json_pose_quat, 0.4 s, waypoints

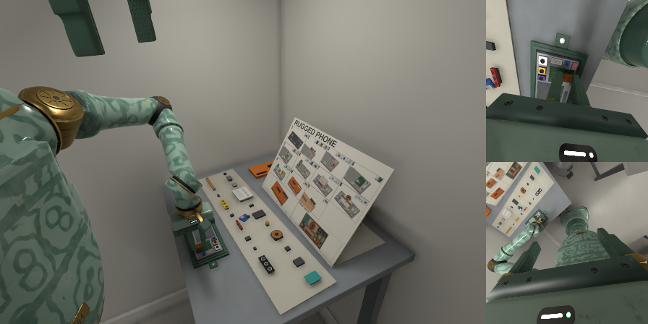R 344 54 598, 0 0 -100, 0 -100 0, 110. L 275 290 42, 0 0 -100, -90 -44 0, 19. Base. Camera 479 -217 603, -9 86 -50, 100 5 -8
{"right": {"position": [0.344, 0.054, 0.598], "rotation": [0.001, 1.000, 0.001, -0.001], "gripper": 0.110}, "left": {"position": [0.275, 0.290, 0.042], "rotation": [0.002, 0.849, -0.529, 0.002], "gripper": 0.019}, "base": [0.000, 0.000, 0.000]}

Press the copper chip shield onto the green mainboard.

{"left": {"position": [0.275, 0.290, 0.032], "gripper": 0.009}}
